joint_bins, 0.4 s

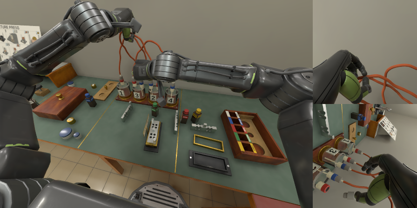R joints 102 8 -87 99 48 -54 -12, 523 155 261, 88 2 -48, -8 99 -10, 54, tips 15 12 124, 24 81 125, 7 82 125, -10 40 66, -21 39 59. L joints 101 54 -70 111 38 -68 60, 591 227 404, 71 -1 -71, -71 -1 -71, 0, tips 18 -34 107, 19 -52 109, 7 -45 63, -10 -43 56, -22 -41 51. Torso joints 319. Base. Head 13 45. Camera 102 20 510, 69 15 -71, 22 -98 0

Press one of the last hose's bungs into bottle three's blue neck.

144 138 131 125 158 123 97 144 128 128 128 128 128 128 128 128 128 128 128 128 128 128 128 128 128 128 128 128 128 128 0 128 128 128 128 128 128 128 128 128 128 128 128 128 128 128 128 128 128 128 128 128
